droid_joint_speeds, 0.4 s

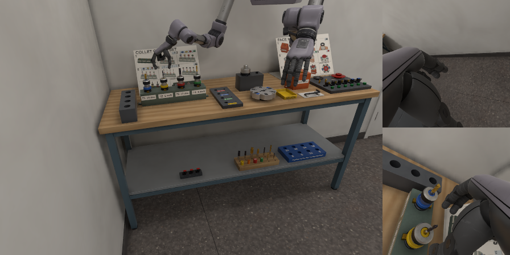R joints 10 15 96 -17 -88 59, 487 -453 1032, -1 -1 -100, 47 -88 1, 61, tips 15 9 124, 24 85 126, 5 84 125, -11 40 66, -27 37 59. L joints 20 -3 102 -3 -85 -1, 569 255 1086, 0 0 -100, -100 0 0, 96, tips 15 12 123, 26 -105 124, 5 -106 125, -16 -106 122, -40 -102 103. Torso joints 635. Base. Camera 1445 428 1357, -70 -51 -49, -57 82 -5

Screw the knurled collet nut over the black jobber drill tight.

[-0.01, 0.00, 0.18, 0.00, -0.16, -0.05, 0.37, 0.000, 0.000, 0.000, 0.000, 0.000, 0.000, 0.000, 0.000, 0.000, 0.000, 0.000, 0.000, 0.000, 0.000, 0.000, 0.00, 0.00, 0.00, 0.00, 0.00, 0.00, 0.00, 0.000, 0.000, 0.000, 0.000, 0.000, 0.000, 0.000, 0.000, 0.000, 0.000, 0.000, 0.000, 0.000, 0.000, 0.000, 0.000, 0.000, 0.000, 0.000]
